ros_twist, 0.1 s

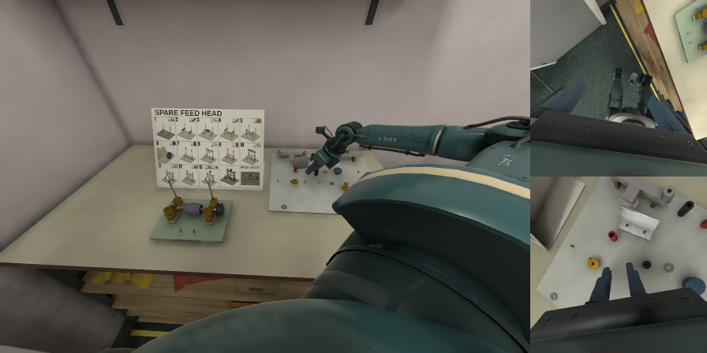R 378 -561 905, 45 3 -89, 0 -100 -4, 27. L 305 177 1164, 0 0 -100, 0 -100 0, 110. Base. Head -42 40. Camera 92 -57 1330, 57 -51 -64, -67 -74 0

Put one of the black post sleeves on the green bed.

right_twist: {linear: {x: -0.016, y: -0.141, z: -0.013}, angular: {x: -0.08, y: 0.10, z: -0.13}}
right_gripper: {position: 0.027}
left_twist: {linear: {x: 0.000, y: 0.000, z: 0.000}, angular: {x: 0.00, y: 0.00, z: 0.00}}
left_gripper: {position: 0.110}
cmd_vel: {linear: {x: 0.000, y: 0.000}, angular: {z: 0.00}}
head: {pan: 0.00, tilt: 0.00}
